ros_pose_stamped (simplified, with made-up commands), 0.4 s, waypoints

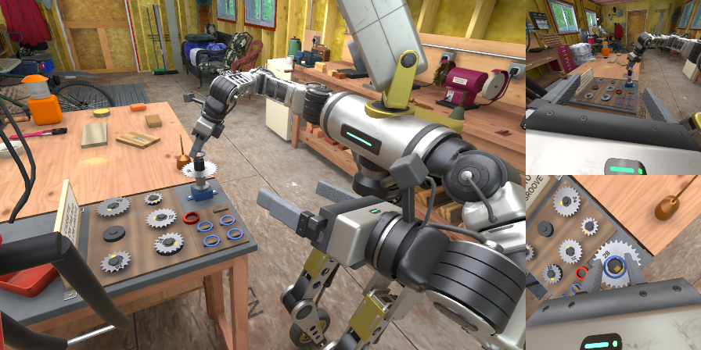R 379 -374 158, 37 -26 -89, -58 -81 0, 39. L 374 155 324, 23 -97 -7, -94 -20 -27, 110. Base. Camera 573 421 549, -41 -76 -51, -89 46 2
right_pose: {position: {x: 0.3793, y: -0.3741, z: 0.1578}, orientation: {x: 0.926, y: -0.298, z: 0.222, w: 0.069}}
right_gripper: {position: 0.0392}
left_pose: {position: {x: 0.3743, y: 0.1547, z: 0.3245}, orientation: {x: 0.505, y: -0.528, z: 0.588, w: 0.345}}
left_gripper: {position: 0.1100}
base: {forward: 0.0000, left: 0.0000, turn_left: 0.000}

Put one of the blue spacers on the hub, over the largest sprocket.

right_pose: {position: {x: 0.3806, y: -0.3722, z: 0.1452}, orientation: {x: 0.926, y: -0.298, z: 0.222, w: 0.069}}
right_gripper: {position: 0.0357}
base: {forward: -0.0002, left: 0.0000, turn_left: 0.000}
